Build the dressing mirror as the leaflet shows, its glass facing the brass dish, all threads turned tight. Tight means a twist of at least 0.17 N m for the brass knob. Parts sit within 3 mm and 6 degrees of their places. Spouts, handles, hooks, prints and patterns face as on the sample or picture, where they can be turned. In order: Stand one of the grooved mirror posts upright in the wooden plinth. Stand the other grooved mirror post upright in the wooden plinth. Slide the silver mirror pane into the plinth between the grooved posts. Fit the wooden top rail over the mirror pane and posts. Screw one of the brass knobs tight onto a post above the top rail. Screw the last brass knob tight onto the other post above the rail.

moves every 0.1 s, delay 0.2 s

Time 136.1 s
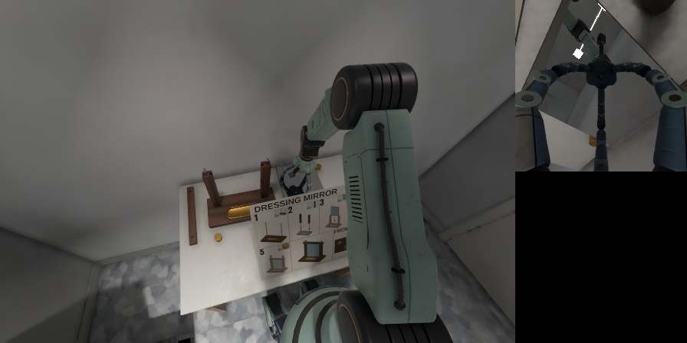C553 R547680376500600499467501594140t500422647i567539646m433539647e547548325

R505501498500483500500
R505501498500483500500
R506501498500483500500
R506501498500483500500
R505500499500484500500
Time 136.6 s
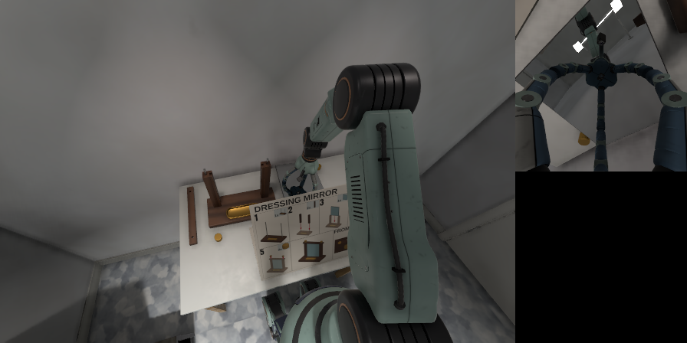C553 R550681375500600499441501581140t500422647i568539646m432539647e548548325

R504500500500488500500
R502501500500492500500
R501501500500496500500
hold
hold
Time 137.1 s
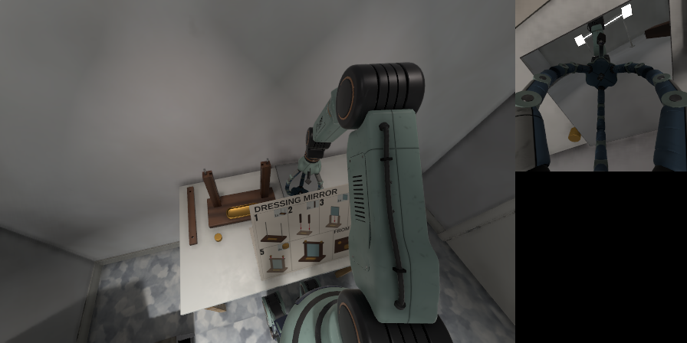C553 R552681374500600499427500568141t500422647i568539646m432539647e549547324

R500502500500499500500m501501500
R501503500500497500500t500499499i499499501
R503503501500491500500
R505503501500486500500
R506503501500483500500
R506503501500483500500t500501500m502500500
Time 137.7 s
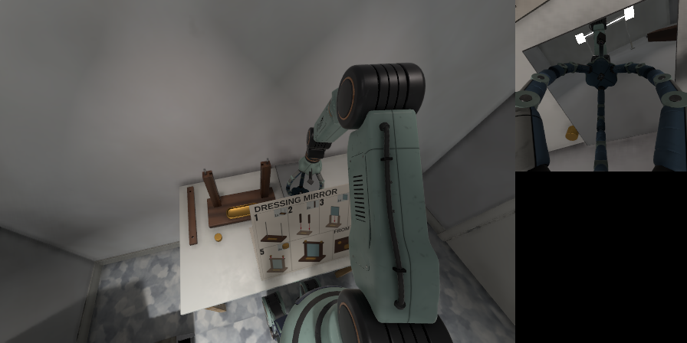C553 R553681375500600499419500559142t500421646i569541646m432539646e550548325

R505503501499483500500t500502501i497496502
R505503501499483500500
R504503501500487500500m503501501
R503502500500491499500i496496501
Ri496495501
